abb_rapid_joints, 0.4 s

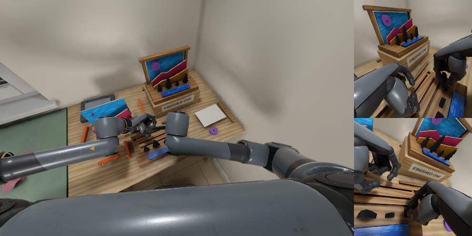R joints 25 32 -67 126 9 -100 87, 394 -12 72, -18 5 -98, 97 -15 -19, 0, tips 17 37 123, 24 56 124, 6 45 64, -14 43 56. L joints 27 76 -71 131 19 -27 88, 420 90 76, -16 -49 -86, -97 24 5, 8, tips 18 -29 108, 25 -64 109, 6 -44 75, -13 -40 66. Torso joints 637. Base. Head -4 57. Camera 119 -5 638, 54 -4 -84, -8 -100 0
T_ROB_R: MoveAbsJ [25.0,32.2,-67.1,125.9,8.9,-99.7,87.3], vmax, fine, tool0;
T_ROB_R: g_MoveTo 0.0;
T_ROB_R: Set_thumb [17.3,37.2,123.0];
T_ROB_R: Set_index [24.3,56.2,124.2];
T_ROB_R: Set_middle [5.6,45.0,63.7];
T_ROB_R: Set_ring [-13.5,42.5,56.4];
T_ROB_L: MoveAbsJ [26.5,75.8,-71.1,131.0,19.0,-26.6,87.5], vmax, fine, tool0;
T_ROB_L: g_MoveTo 8.5;
T_ROB_L: Set_thumb [17.8,-28.6,107.6];
T_ROB_L: Set_index [25.5,-63.6,109.0];
T_ROB_L: Set_middle [5.6,-43.5,74.6];
T_ROB_L: Set_ring [-13.1,-40.2,66.4];
Set_torso [637.0];
Set_base [0.0,0.0,0.0];
Set_head [-4.3,57.5];

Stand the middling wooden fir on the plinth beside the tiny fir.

T_ROB_R: MoveAbsJ [22.2,35.6,-71.3,128.4,-1.4,-94.5,90.9], vmax, fine, tool0;
T_ROB_R: Set_thumb [23.6,57.6,114.8];
T_ROB_R: Set_index [22.8,37.1,115.3];
T_ROB_R: Set_middle [5.6,44.5,64.0];
T_ROB_R: Set_ring [-13.4,42.6,56.3];
T_ROB_L: MoveAbsJ [26.6,75.8,-71.2,130.9,19.1,-26.7,87.5], vmax, fine, tool0;
T_ROB_L: g_MoveTo 8.4;
T_ROB_L: Set_thumb [17.8,-27.9,108.1];
T_ROB_L: Set_index [25.9,-64.2,109.1];
T_ROB_L: Set_middle [5.6,-43.6,74.5];
T_ROB_L: Set_ring [-13.3,-40.2,66.0];
